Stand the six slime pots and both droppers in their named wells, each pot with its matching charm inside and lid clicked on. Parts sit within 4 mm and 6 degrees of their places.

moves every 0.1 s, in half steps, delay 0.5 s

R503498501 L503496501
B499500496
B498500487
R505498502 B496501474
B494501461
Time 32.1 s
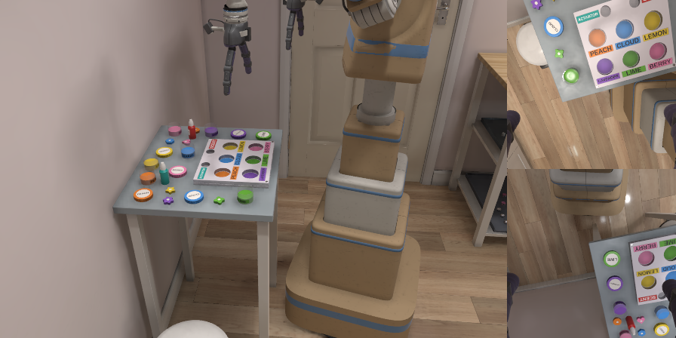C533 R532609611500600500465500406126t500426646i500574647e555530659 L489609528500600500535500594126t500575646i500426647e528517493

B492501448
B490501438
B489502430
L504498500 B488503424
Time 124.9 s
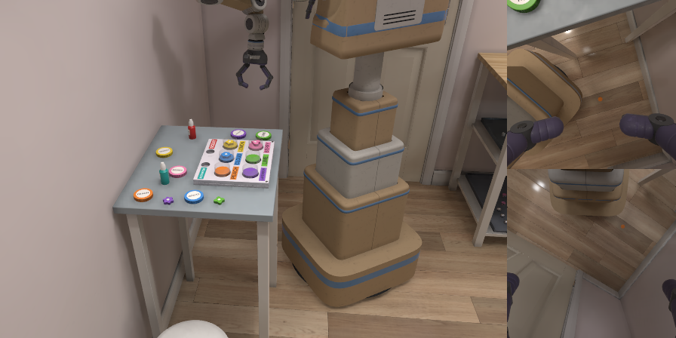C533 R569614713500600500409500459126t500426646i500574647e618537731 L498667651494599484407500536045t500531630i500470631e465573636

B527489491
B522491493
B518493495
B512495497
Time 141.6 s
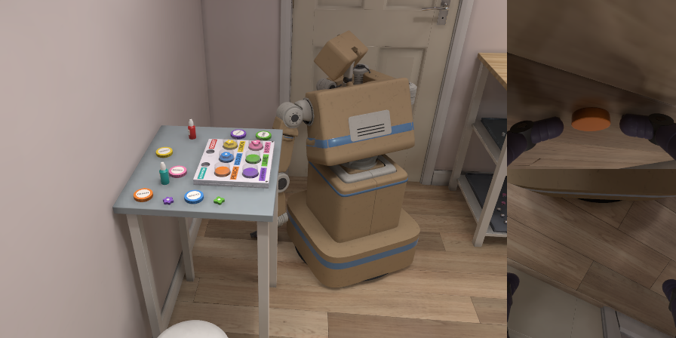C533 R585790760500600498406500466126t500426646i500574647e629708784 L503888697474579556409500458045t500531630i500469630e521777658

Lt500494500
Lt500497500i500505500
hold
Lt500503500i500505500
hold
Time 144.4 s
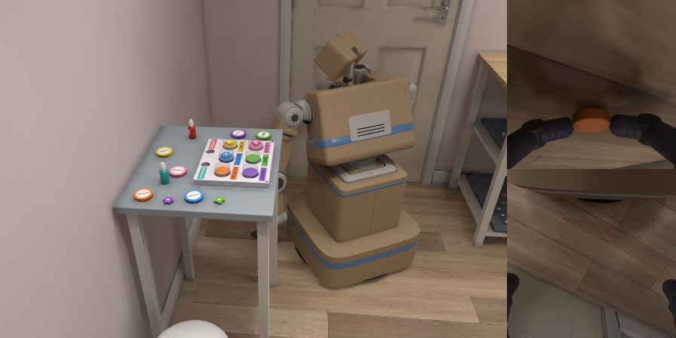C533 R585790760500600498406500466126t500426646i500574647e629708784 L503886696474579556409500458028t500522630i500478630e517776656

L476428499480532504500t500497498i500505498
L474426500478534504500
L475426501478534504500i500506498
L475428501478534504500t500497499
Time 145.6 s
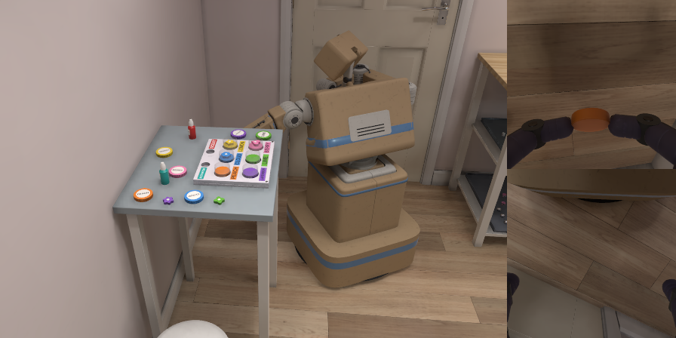C533 R585790760500600498406500466126t500426646i500574647e629708784 L492845695490593534401486509028t500522630i500478630e471736652

L474430500476532505500
L474430500476532505500
L474428500476532505500
L474428500476532505500
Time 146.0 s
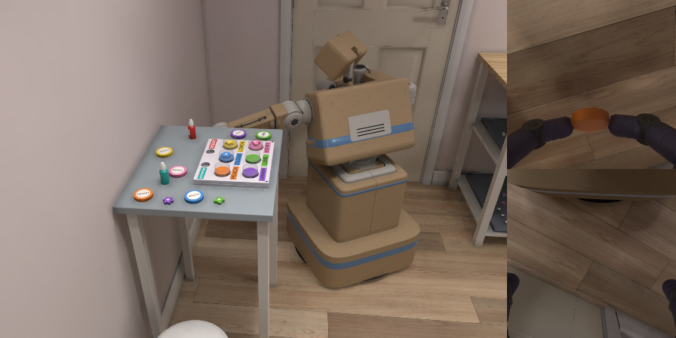C533 R585790760500600498406500466126t500426646i500574647e629708784 L487831695493597521407486534028t500522630i500478630e467720653

L474430500476532505500
L476436499478528504500
L481450501483522505500
L490468502488514503500
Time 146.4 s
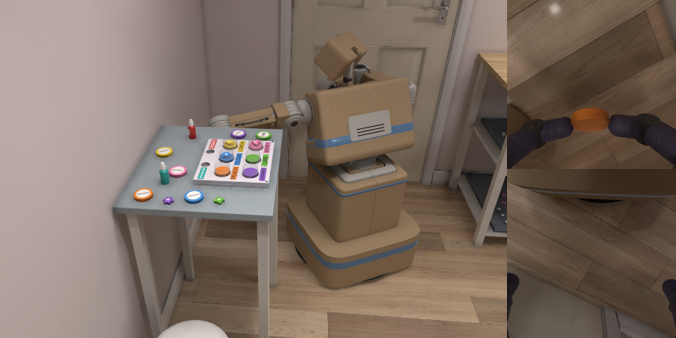C533 R585790760500600498406500466126t500426646i500574647e629708784 L481815694493600506420491559028t500522630i500478630e465710653

L498484501
L500494500t500497499i500505498
Lt500498499i500503499
hold
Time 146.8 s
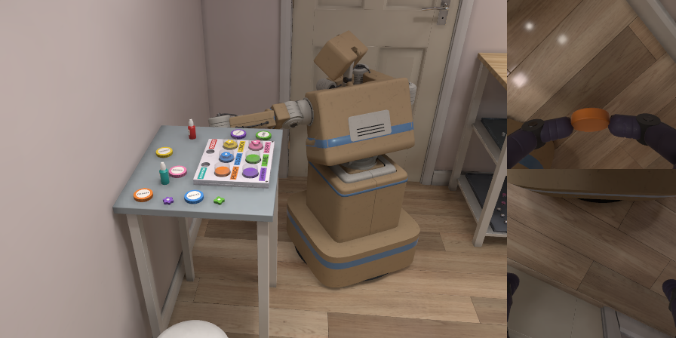C533 R585790760500600498406500466126t500426646i500574647e629708784 L476802694490599493434498575028t500522630i500478630e465710655

hold
Lt500498499i500503499
L504498499
hold
L502498499
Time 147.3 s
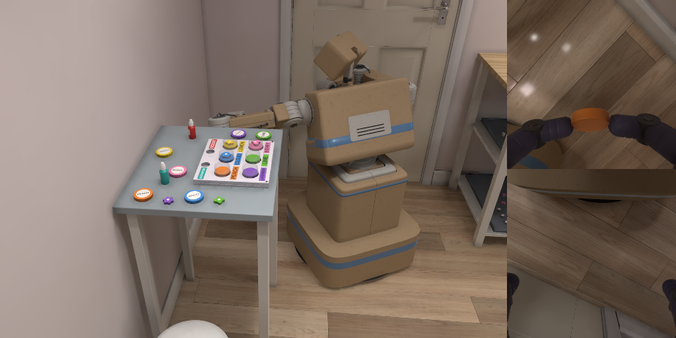C533 R585790760500600498406500466126t500426646i500574647e629708784 L475801694489599491436500577028t500522630i500478630e465711656

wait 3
R502492499 L503492501
R500482500e500486496 L501484502e501492502
R500472500e501474493 L500472500e502482499
R500464500e503466490 L500464500e502474499
R502460499e503462490 L502458499500500500500e502468499
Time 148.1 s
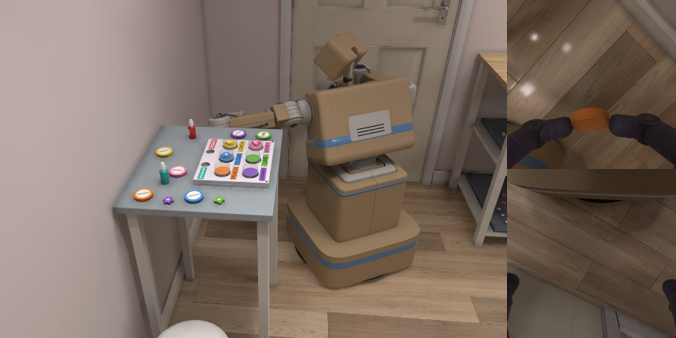C533 R585790760500600498406500466126t500426646i500574647e629708785 L475801694489599491436500577028t500522630i500477630e465711657

R502450499e504454490 L501448502e502458499
R502442499503500501500e504450490 L502440499e502452499
R502438499e504448490 L502438499501500502500e502450499
R502444499e504452490 L500444500e502454499
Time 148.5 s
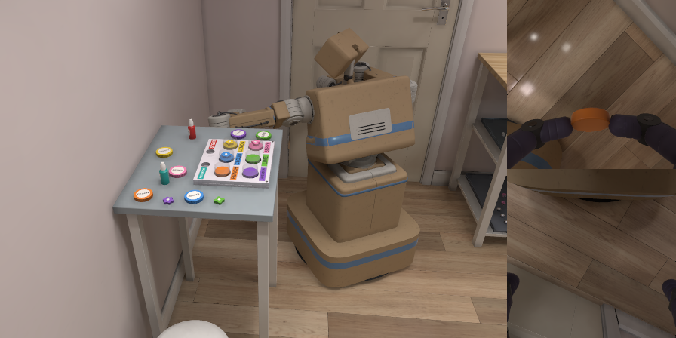C533 R585786760500600498406500466126t500426646i500574647e629705784 L475797694489599491436500577028t500522630i500477630e465709656

R502452499e504456490 L500450500e501458502
R502456499e503458490 L502454499e501460504
R502458499e503460490 L503456501e501462504
R502454499e502458488 L502454499e501460502
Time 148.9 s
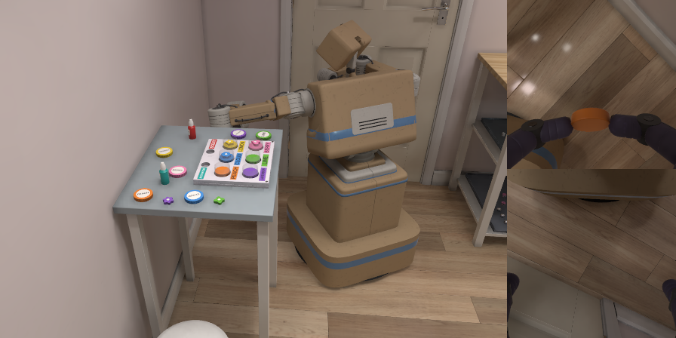C533 R585776760500600499406500466126t500426646i500574647e630696782 L475787694489599492436499577028t500522630i500477630e465701656

R502452499e502456488 L502452499e503456501
R502450499e502452488 L502450499e503454501
R501450497e502454488 L502450499e501454502
R501450497e502456488 L502450499e501454502
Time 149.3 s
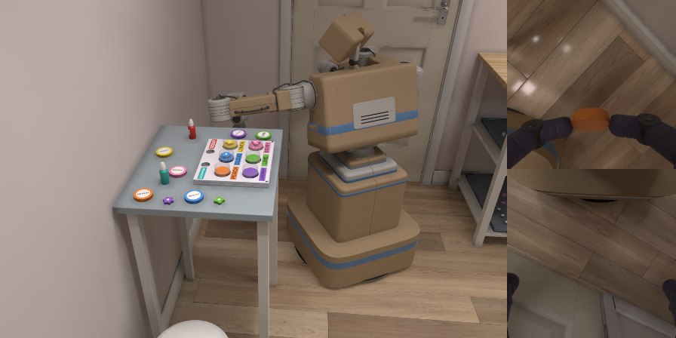C533 R585765760500600499406500466126t500426646i500574647e631684779 L475776694489599492436499577028t500522630i500477630e466689655

R502450499e502454488 L502448499e501454502
R502452499e502454488 L502450499e503454501
R502452499e500454489 L502450499e503456501
R501450497e500454489 L502448499e501454502
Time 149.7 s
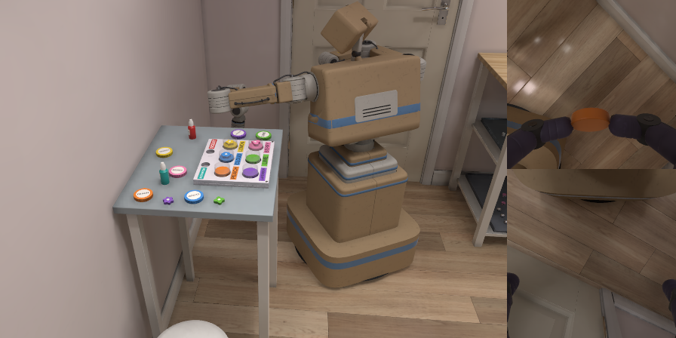C533 R585757760500600499406500466126t500426646i500574647e632676778 L475768694489599492436499576028t500522630i500477630e466681655

R502454499e501458491 L502452499e501458502
R502458499e501462491 L502458499e501464502
R502460499498500501500e501462491 L501460497e503464501
R503454497e500458489 L502454499e501458504
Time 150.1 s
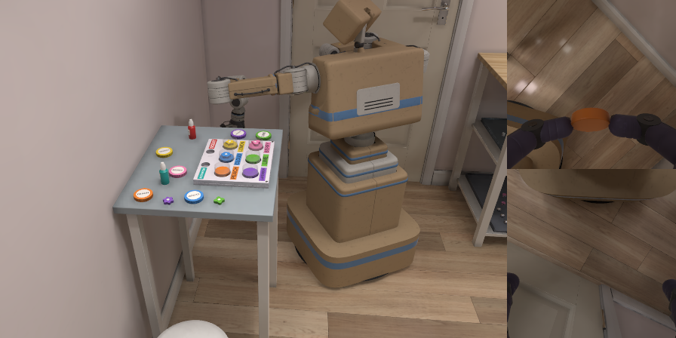C533 R585747760500600499406500466126t500426646i500574647e633667776 L475758694489599492436499576028t500522630i500477630e466672655

R504450499e500454489 L502448499e501454504
R502452499500500500500e498452490 L502448499e501454504
R502458499e496458491 L501456497e501460504
R501460497e496462491 L502458499e501462504
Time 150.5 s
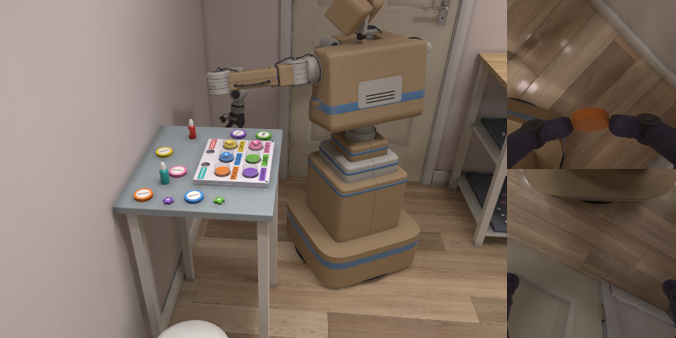C533 R585738760500600499406500466126t500426646i500574647e633658774 L475749694489599492436499576028t500522630i500477630e467663655

R503464497e499466492 L504464499497500499500e501466504
R504470499e498468490 L504470499e502468506
R504478499e497478493 L502478499e500478504
R504490499500500500500e497492497 L502488499e501488502
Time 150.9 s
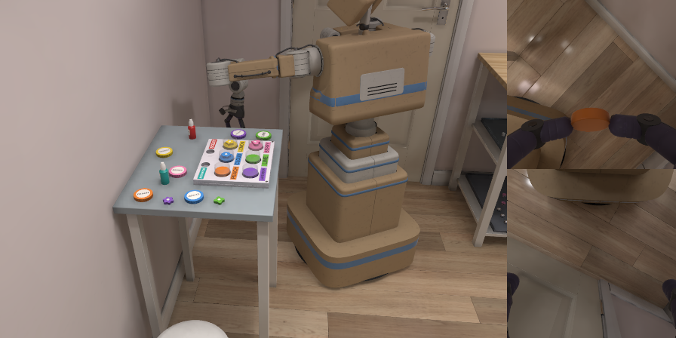C533 R585729760500600498406500466126t500426646i500574647e634649772 L475740694489599492436499577028t500522630i500477630e467653655

hold
L502494499
R502496499500500500500
hold
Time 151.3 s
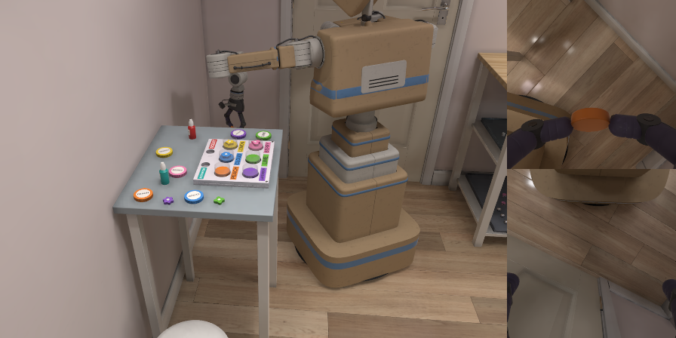C533 R585722760500600498406500466126t500426646i500574647e634641771 L475733694489599491436500577028t500522630i500477630e468646655

hold
R502492499 L502492499
R502486499e499488498 L502484499e500490500
R502476499e499478496 L502476499e500480500
R502468499e500470494 L502468499e502472499
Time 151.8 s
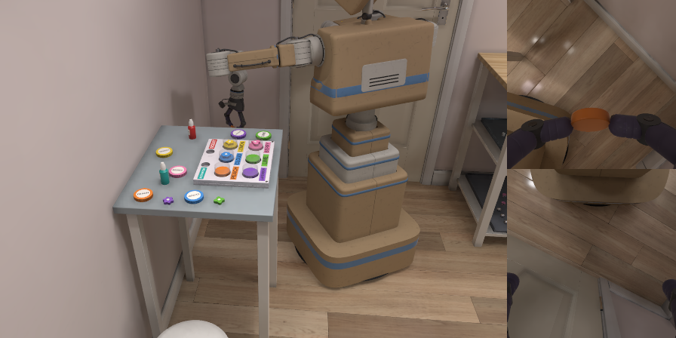C533 R585722760500600498406500466126t500426646i500574647e634640770 L475733694489599491436500577028t500522630i500477630e468644655

R504460499e499464492 L502460499e503464501
R504452499e499454492 L502450499e503454501
R502446499e499448492 L503444501e503450501
R502438499e499444492 L503436501e502448499
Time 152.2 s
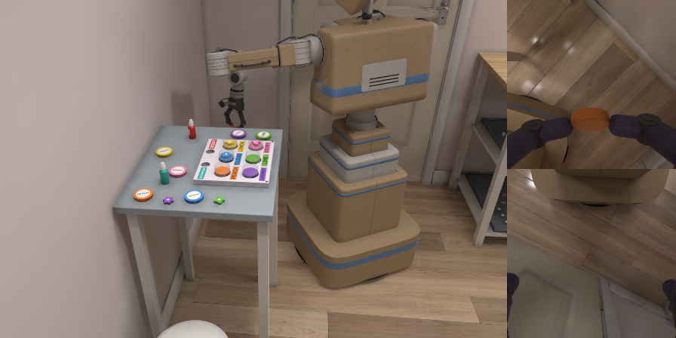C533 R585721760501600498406500466126t500426646i500574647e634639770 L475732694489599491436500577028t500522630i500477630e468644655

R504438499e500446494 L502438499e502448499
R504442499e500448494 L502442499e502448499
R501450497e497454493 L504450499500500500500e503454501
R501450497e497452493 L504448499e503454501
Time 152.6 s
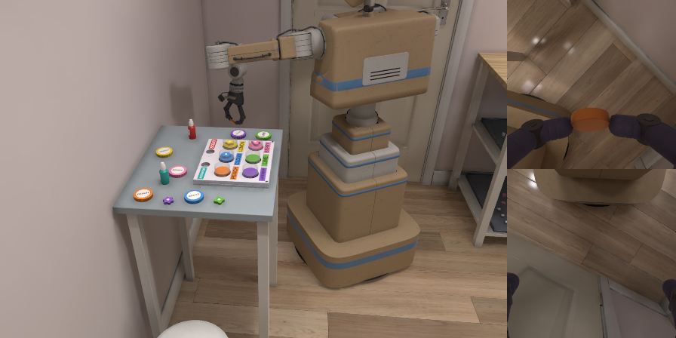C533 R585713760501600498406500466126t500426646i500574647e634631769 L475724694489599491436500577028t500522630i500477630e468636655

R502448499e498452494 L502448499e503454501
R502452499e498454494 L502450499e503456501
R504456499e498458494 L504454499e501458502
R504454499e498456494 L502452499e501458502
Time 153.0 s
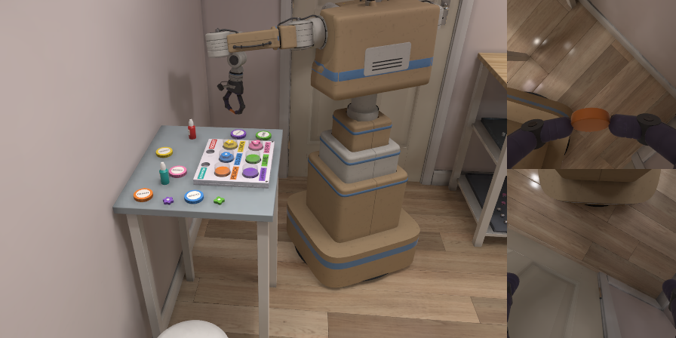C533 R585701760501600498406500466126t500426646i500574647e635620768 L475712694489599491436500577028t500522630i500477630e469625655

R504454499e498458494 L502454499e501460502
R502456499e498460494 L501456497e503462501
R501456497e498458494 L502454499e503460501
R503452497e498454494 L502452499e501456502
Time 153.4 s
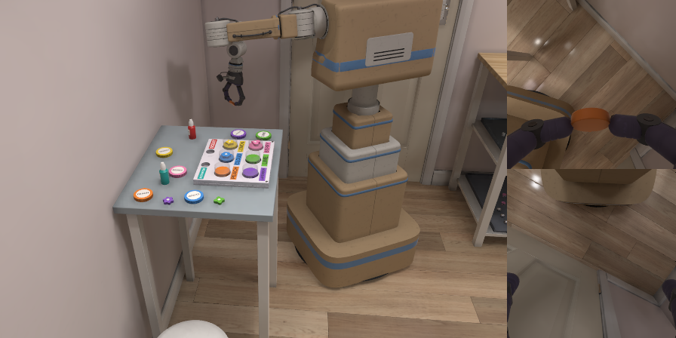C533 R585692760501600498406500466126t500426646i500574647e635610767 L475703694490599491436500577028t500522630i500477630e469615654

R504456499e498456494 L504454499e501458504
R504454499e498456494 L504452499e501456502
R502450499e496452495 L502448499e501452502
R504454499e496456495 L502454499e501458502
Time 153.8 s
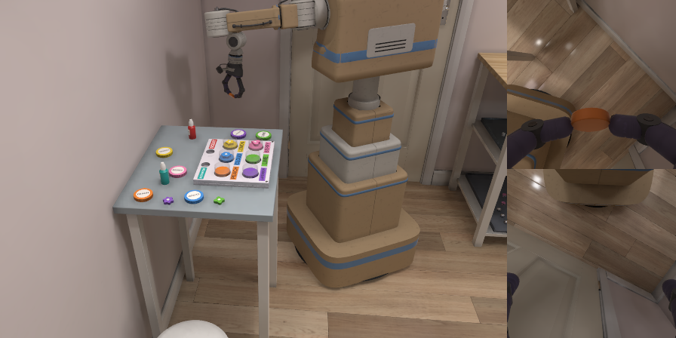C533 R585683760501600498406500466126t500426646i500574647e635602766 L475694694490599491436500577028t500522630i500477630e469606654

R504456499e496458495 L504456499e501460502
R504454499e496456495 L504454499e501458504
R501450497e496452495 L504448499e501454502
R503454497e496458495 L503452497e501458502
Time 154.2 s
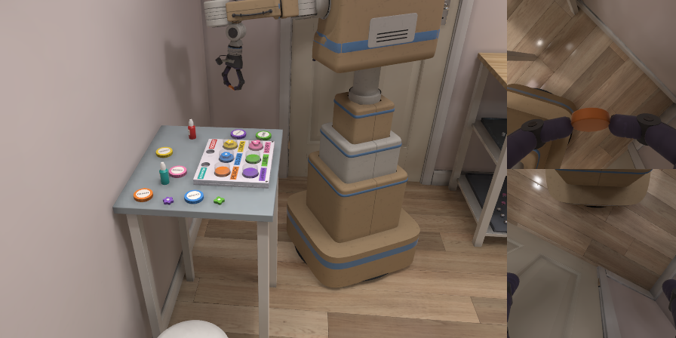C533 R585674760501600498406500466126t500426646i500574647e635593765 L475685694489599491436500577028t500522630i500477630e469597654

R504456499e497460497 L501456497e501460502
R504462499e497464497 L502460499e501464504
R504470499e496466495 L504468500e500466506
R504478499e496476495 L504478499e500474506
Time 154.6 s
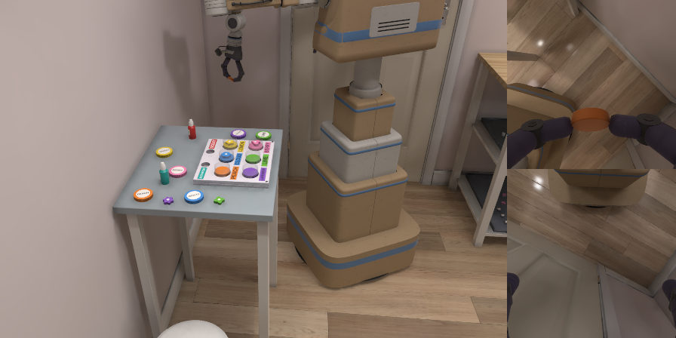C533 R585665760501600498406500466126t500426646i500574647e635583765 L475676694489599491436500576028t500522630i500477630e469588654

R504488499 L502488499
hold
hold
hold
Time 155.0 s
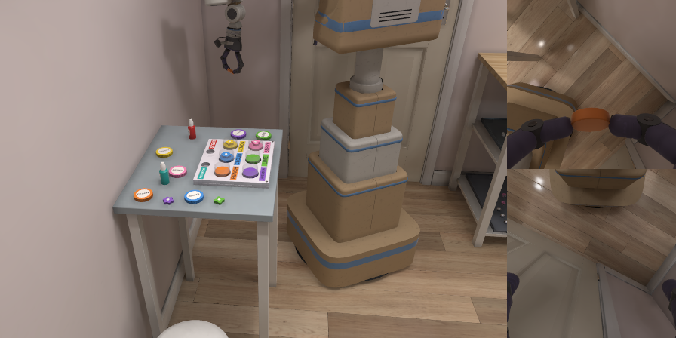C533 R585656760501600498406500466126t500426646i500574647e635575765 L475667694490599491436500576028t500522630i500477630e470580654

L503494497
hold
B497501501
B490505504
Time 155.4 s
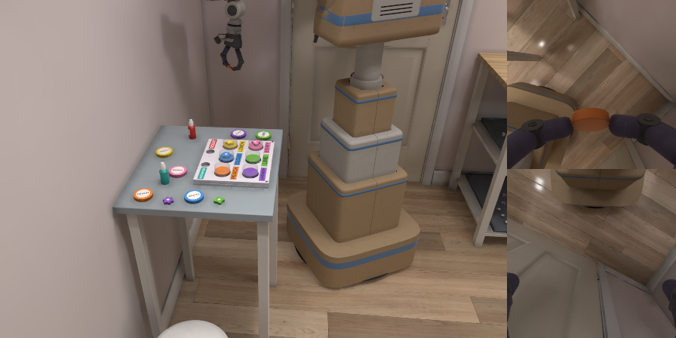C533 R585654760501600498406500466126t500426646i500574647e635572764 L475665694490599491436500577028t500522630i500477630e470576655

B481509507
B471513511
R501494493 L502496495 B463517514
B456520517
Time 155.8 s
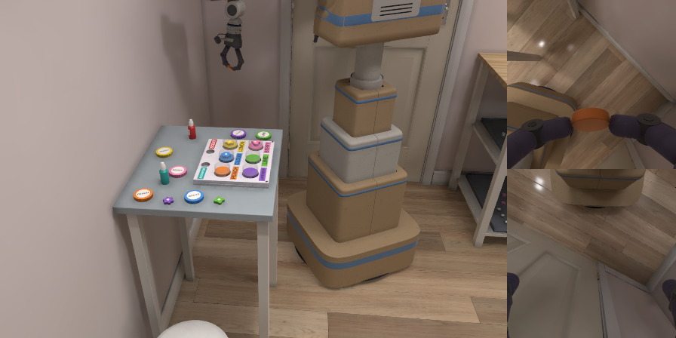C533 R585654760501600498406500466126t500426646i500574647e635572764 L475665694489599491436500577028t500522630i500477630e470576654

B449523519
B443525521
B439527522
B437528524
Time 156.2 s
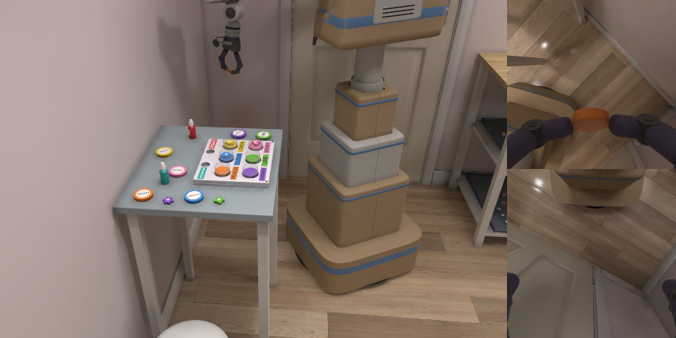C533 R582654749501600498407500463126t500426646i500574647e632572757 L474665681490599491434500575028t500522630i500477630e469576643

B437528524
B437528524
B441527522
B445525521
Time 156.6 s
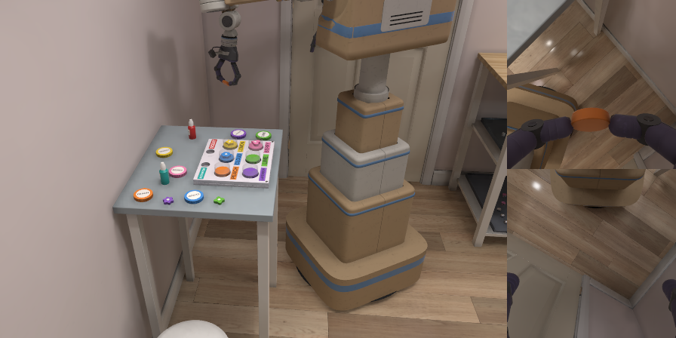C533 R576654724501600498409500458126t500426646i500574647e627572736 L472665650490599490430500571028t500522630i500477630e470576614

B449523519
B456519517
B465516514
B473512510
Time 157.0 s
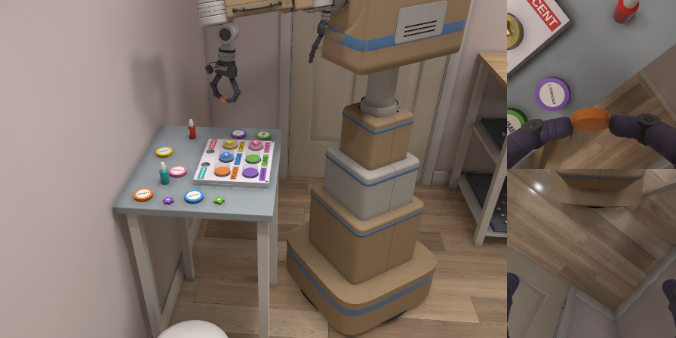C533 R571654693501600498412500452126t500426646i500574647e621572709 L473665612491599490425500566028t500522630i500477630e473576577

B482508506
B491504503
hold
hold
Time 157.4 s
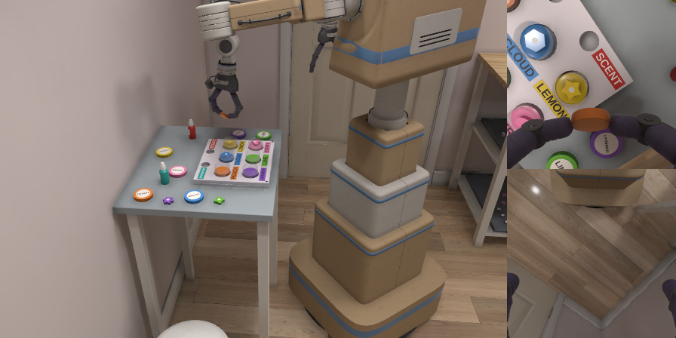C533 R569654669501600498415500448126t500426646i500574647e617572686 L475665583491599489422500562028t500522630i500477630e477576546

hold
hold
L490496496494502507500e496494521
L471498499486506514500e490484545
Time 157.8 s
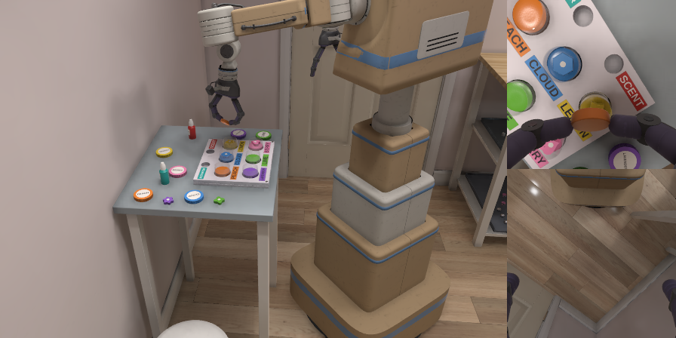C533 R568654662501600498416500446126t500426646i500574647e617572677 L476665574492599489421500561028t500522630i500477630e479576535

L454498503481508523500e488480563
L444498501476510527500e491480575
L441500498473510530500e496490581
R504498499 L438502497473510530500e501494588
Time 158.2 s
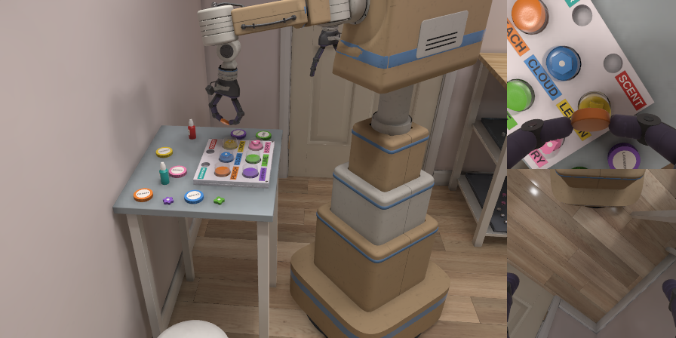C533 R568654662501600498416500446126t500426646i500574647e616572677 L475665574491599489421500561028t500522630i500477630e479576534

L444506499473510530500e505498588
L442508500474512532500i500505498e512508590
L444512499474512532500t500497499e518520588
L445518498475510529500i500506497
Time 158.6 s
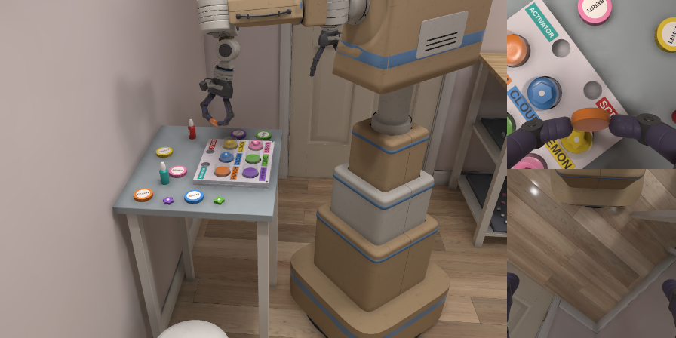C533 R568654662501600498416500446126t500426646i500574647e616571677 L463665574473593474425497567028t500522630i500477630e477572550

L447524497475510529500t500496499
L450528498475510529500
L458538497473512528500
L463544500473512530500
